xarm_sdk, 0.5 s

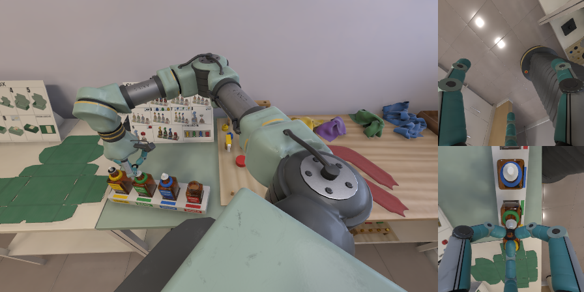R 495 -153 193, 1 0 -100, 1 100 0, 18, tips 0 -18 132, 14 8 132, -15 8 132. L 304 430 348, 0 0 -100, 50 -87 0, 142, tips 0 82 147, 71 -41 147, -71 -41 147. Base. Head -52 47. Camera 74 -61 659, 41 -54 -74, -79 -61 0
right.set_servo_cartesian([494.7, -152.5, 193.3, -179.9, 0.3, 179.6])
right.set_gripper_position(107)
right.move_thumb(0.0, -18.0, 132.2)
right.move_index(13.7, 8.0, 132.1)
right.move_middle(-15.1, 8.0, 131.9)
left.set_servo_cartesian([304.0, 430.0, 348.4, -180.0, 0.3, 30.0])
left.set_gripper_position(850)
left.move_thumb(0.0, 82.0, 146.6)
left.move_index(71.1, -41.0, 146.5)
left.move_middle(-71.1, -41.0, 146.5)
base.move(0.0, 0.0, 0.0)
head.move(-52.1, 47.3)

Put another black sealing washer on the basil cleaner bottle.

right.set_servo_cartesian([494.2, -151.4, 184.4, -179.9, 0.3, 179.6])
right.set_gripper_position(18)
right.move_thumb(0.0, -15.3, 130.5)
right.move_index(10.0, 5.4, 129.5)
right.move_middle(-10.1, 5.9, 128.6)
left.set_servo_cartesian([304.2, 430.3, 348.3, -180.0, 0.3, 30.0])
head.move(-51.9, 47.3)
